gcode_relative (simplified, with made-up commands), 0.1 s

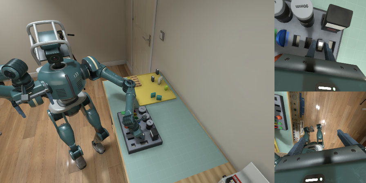R 355 -218 455, 0 0 -100, 0 -100 0, 110. L 599 226 65, 19 40 -90, 91 -42 0, 28. Base. Camera 1002 -220 984, -54 52 -66, 68 73 2

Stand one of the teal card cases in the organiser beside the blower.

T2 G91 G1 X-1.8 Y3.5 Z13.2 A-0.2 B0.5 C0.0 S28.4
